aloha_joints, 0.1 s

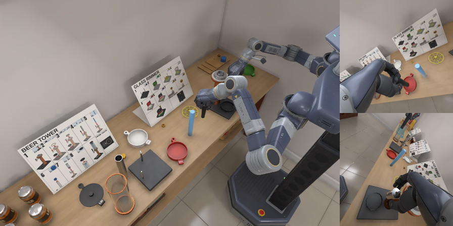R joints 29 74 -70 89 87 -76 -24, 480 -13 251, -1 -2 -100, 19 98 -2, 39, tips 14 20 124, 24 74 126, 6 74 126, -10 41 64, -22 40 58. L joints 90 97 -62 112 85 -84 38, 416 380 380, 0 0 -100, -97 -25 0, 15, tips 15 -31 124, 23 -60 125, 5 -61 125, -10 -43 56, -22 -42 51. Torso joints 607. Base. Camera 14 1026 1196, 46 -47 -76, -71 -70 0
[1.579, 1.701, -1.073, 1.950, 1.483, -1.466, 0.663, 0.15, 0.015, -0.031, 0.124, 0.023, -0.060, 0.125, 0.005, -0.061, 0.125, -0.010, -0.043, 0.056, -0.022, -0.042, 0.051, 0.505, 1.291, -1.222, 1.552, 1.525, -1.323, -0.420, 0.41, 0.014, 0.020, 0.124, 0.024, 0.074, 0.126, 0.006, 0.074, 0.126, -0.010, 0.041, 0.064, -0.022, 0.040, 0.058, 0.607, 0.000, 0.000, 0.000]

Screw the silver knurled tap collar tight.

[1.579, 1.702, -1.072, 1.950, 1.485, -1.467, 0.662, 0.01, 0.018, -0.062, 0.111, 0.020, -0.044, 0.118, 0.005, -0.047, 0.118, -0.010, -0.043, 0.056, -0.021, -0.042, 0.051, 0.395, 1.327, -1.188, 1.315, 1.749, -1.500, -0.931, 0.41, 0.015, 0.020, 0.124, 0.024, 0.074, 0.126, 0.006, 0.073, 0.126, -0.010, 0.041, 0.065, -0.022, 0.040, 0.058, 0.606, 0.000, 0.000, 0.000]
